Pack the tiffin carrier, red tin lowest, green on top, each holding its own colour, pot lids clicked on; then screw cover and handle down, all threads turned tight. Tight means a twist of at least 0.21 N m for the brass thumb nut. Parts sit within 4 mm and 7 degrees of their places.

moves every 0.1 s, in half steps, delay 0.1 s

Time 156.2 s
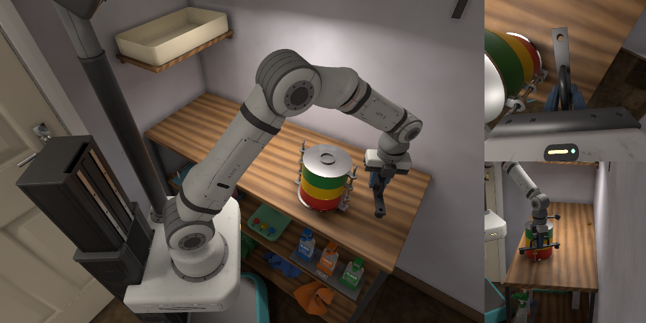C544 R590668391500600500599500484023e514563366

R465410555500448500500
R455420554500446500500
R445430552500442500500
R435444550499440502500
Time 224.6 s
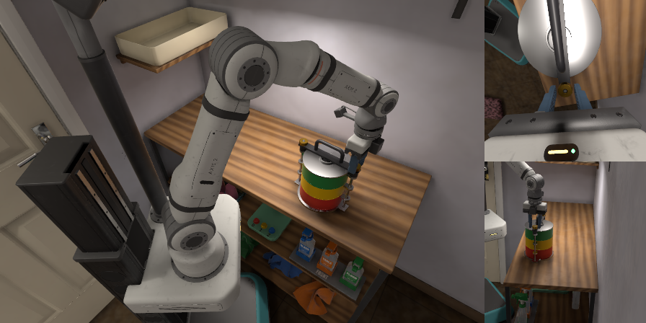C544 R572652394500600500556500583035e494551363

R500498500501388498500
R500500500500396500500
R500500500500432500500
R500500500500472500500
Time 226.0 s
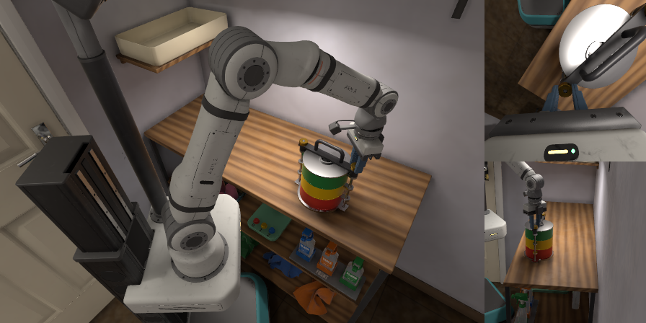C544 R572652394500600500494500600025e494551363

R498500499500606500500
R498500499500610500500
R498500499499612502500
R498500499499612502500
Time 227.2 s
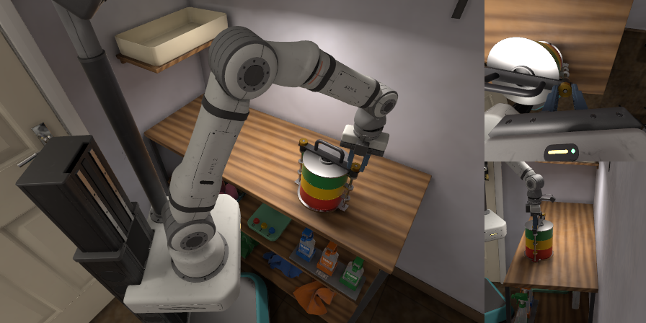C544 R572652394500600500578500438025e494551363

R500498500501612503500
R500498500502612501500
R500498500500612500500
R500498500500612500500
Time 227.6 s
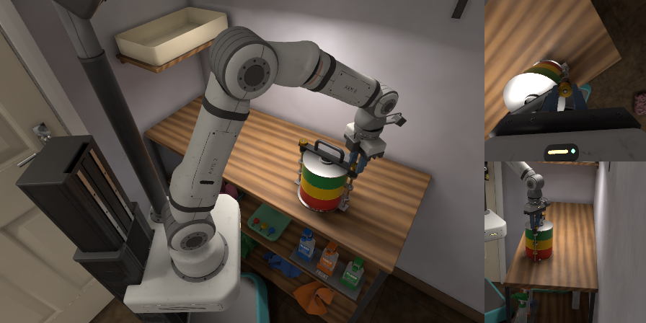C544 R572652394500600500511500401025e494551363

R500498500500612500500
R500498500500612500500
R500498500500610500500
R500498500500610500500
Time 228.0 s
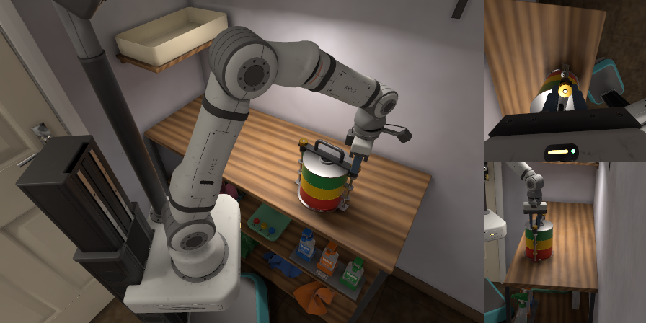C544 R572652394500600500445500416025e494551363

R500498500500612500500
R500498500502612501500
R500498500502612501500
R500498500500612500500
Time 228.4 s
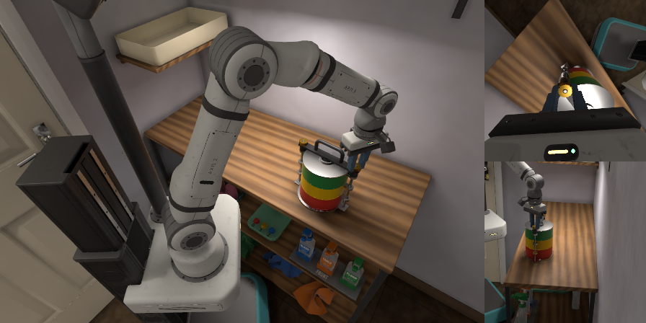C544 R572652394500600500401500489025e494551363

R500498500499612502500
R500498500499604502510
R498498499500568500500
hold
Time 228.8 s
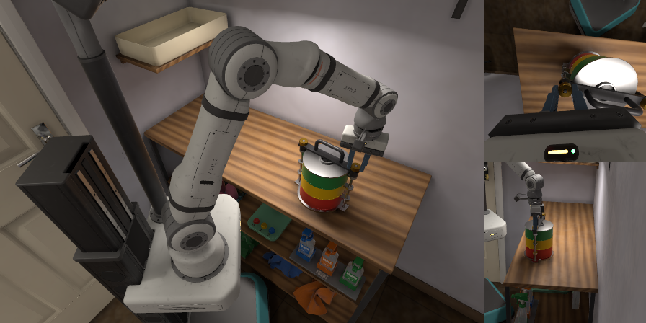C544 R572652394500600500419501559026e494551363

hold
R500500500501492503500
R500500500499456502500
R500500500500416500500
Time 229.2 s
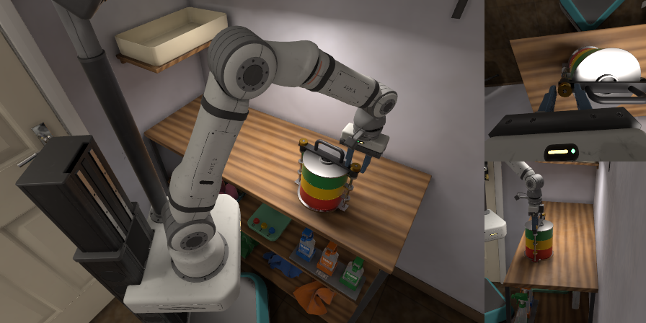C544 R572652394500600500420500560035e494551363

R500500500501394498500
R500500500500390500500
R500498500500388500500
R500500500500388500500
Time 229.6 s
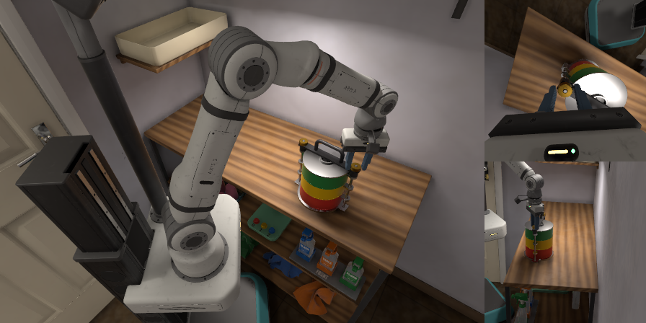C544 R572652394500600500400500491035e494551363

R500500500500388500500
R498500499500390500500
R500498500500390500500
R500498500500388500500
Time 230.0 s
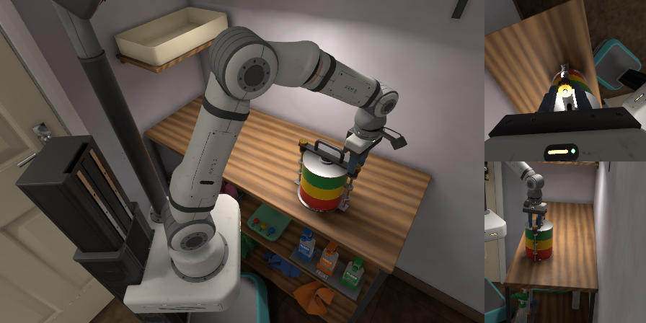C544 R572652394500600500436500423035e494551363

R500500500500388500500
R500500500502388501500
R500500500502388501500
R500500500501390498500
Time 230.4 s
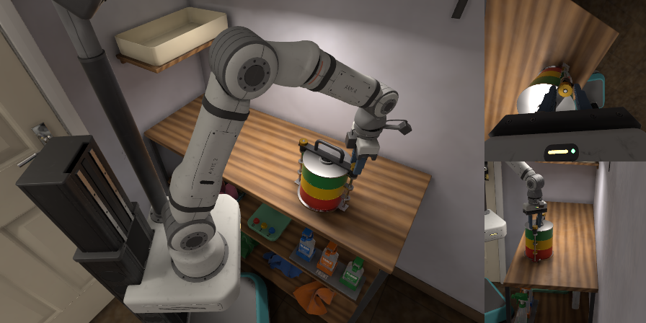C544 R572652394499600500510500400035e495551363

R500500500501390498500
R498498499501388498500
R500500500500388500500
R500500500500388500500
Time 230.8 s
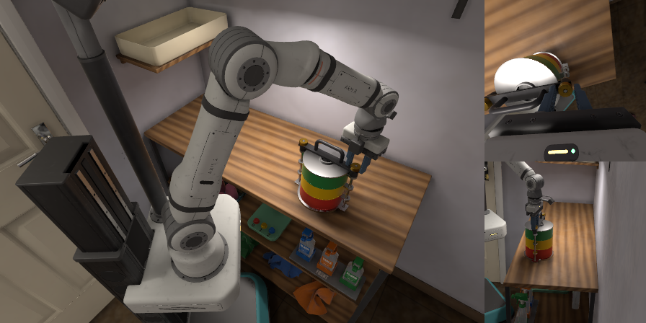C544 R572652394500600500577500436035e494551363

R500500500500388500500
R501498498501390498500
R500498500501390498500
R500500500501388498500
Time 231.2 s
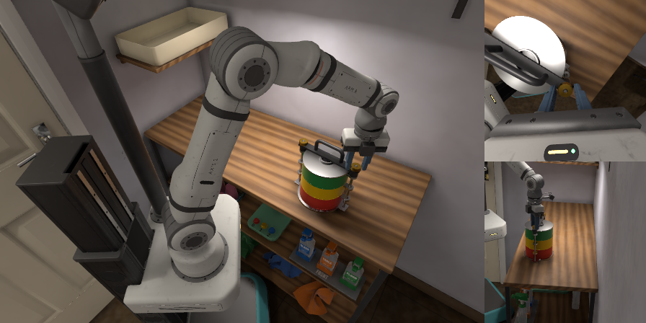C544 R572652394500600500600500509035e494551363

R500500500500388500500
R500500500500388500500
R500500500501390498500
R500500500501390498500
